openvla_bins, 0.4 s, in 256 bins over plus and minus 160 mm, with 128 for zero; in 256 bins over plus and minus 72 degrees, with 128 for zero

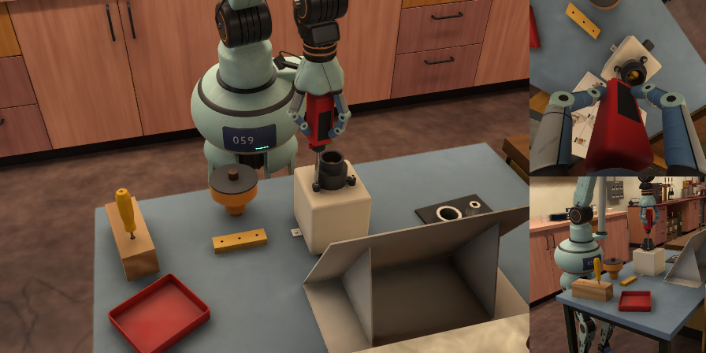R 106 -99 1082, 5 79 61, 92 -28 29, 41, tips 0 -26 145, 24 16 145, -27 14 146. Base. Camera 886, -3 -79 -61

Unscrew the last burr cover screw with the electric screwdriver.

129 131 131 128 128 128 47 128 128 128 128 128 128 128 128 128 128 128 128
